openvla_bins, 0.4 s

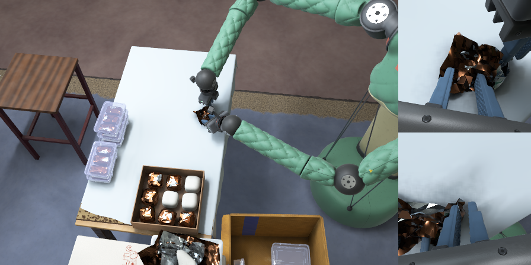R 52 -142 1881, 11 39 91, 44 -84 31, 13. L 39 -61 1839, -47 -15 87, 76 -57 31, 32. Camera 2294, -4 -53 -85

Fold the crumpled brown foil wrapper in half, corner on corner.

130 113 115 111 120 134 29 128 128 128 128 128 128 73
